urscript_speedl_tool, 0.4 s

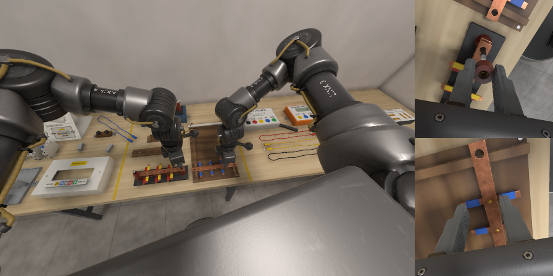R 80 583 307, 0 100 0, 13 0 -99, 38. L -117 518 268, 0 100 0, 32 0 -95, 22. Base. Camera 643, 0 80 60, 100 0 0

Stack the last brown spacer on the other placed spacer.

speedl(in_tool([0.000, 0.000, 0.000, 0.00, 0.00, 0.00]), a=5) # right
rq_move(167) # right
speedl(in_tool([0.000, 0.000, 0.073, 0.00, 0.00, 0.00]), a=5) # left
rq_move(252) # left
set_base([0.000, 0.000, 0.000])
